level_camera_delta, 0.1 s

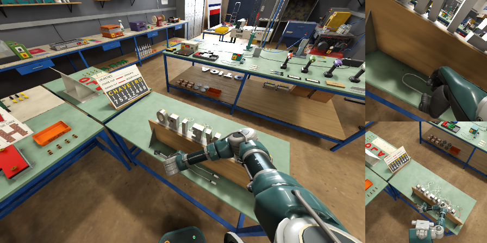R -41 728 356, -17 98 10, 53 1 85, 11, tips 17 28 106, 17 66 108, 6 44 74, -10 40 66, -21 39 60. Base. Head -11 46. Camera 795, 0 72 70, 100 0 0

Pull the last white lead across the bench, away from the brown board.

R505529511500501500500t499500500i500500500m500500500r500500499l500500500 B500500500 E500500
